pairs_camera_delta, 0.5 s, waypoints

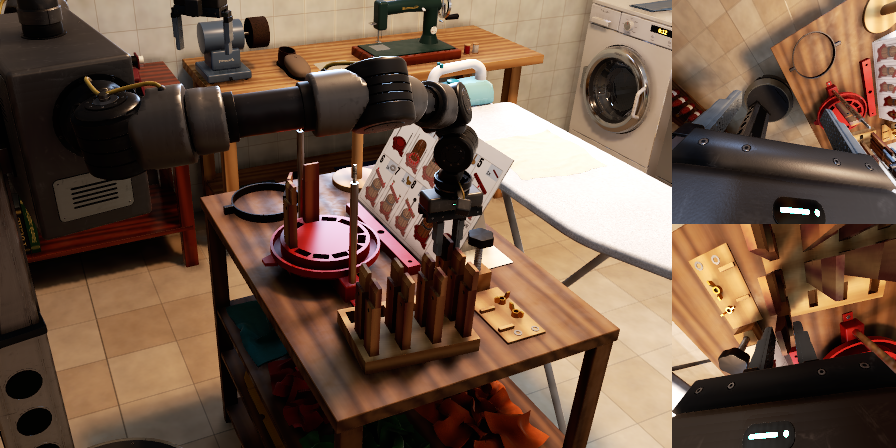R 214 44 1381, -1 87 49, -95 14 -27, 26. L -302 -406 1628, -1 87 50, 96 15 -24, 110. Base. Camera 1681, 1 -87 -50

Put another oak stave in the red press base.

R: position x=+0 y=-1 z=+0 rotation rx=+0.0 ry=+0.1 rz=-0.1 grip=-26 | L: position x=+0 y=+0 z=+0 | base forward=+0 left=+0 turn_left=+0.0
